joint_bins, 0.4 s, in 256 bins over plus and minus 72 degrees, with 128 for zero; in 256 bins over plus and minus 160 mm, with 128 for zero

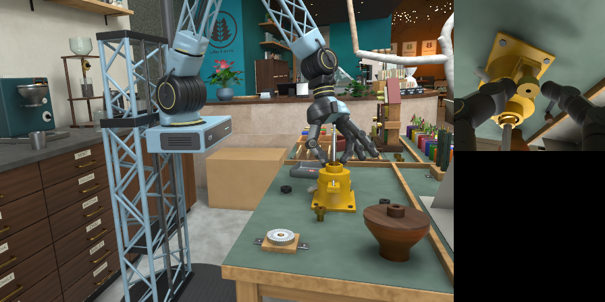R joints 26 21 22 131 -54 28 21, 570 -125 106, 16 -27 -95, 93 37 5, 29, tips 0 -28 176, 30 96 175, 0 25 177, -30 104 172. Torso joints 481. Camera 544 -1109 349, -28 94 -21, 96 27 -6

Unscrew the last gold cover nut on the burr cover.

118 136 120 112 155 153 177 55 128 129 129 128 145 119 128 128 128 128 142 118 128
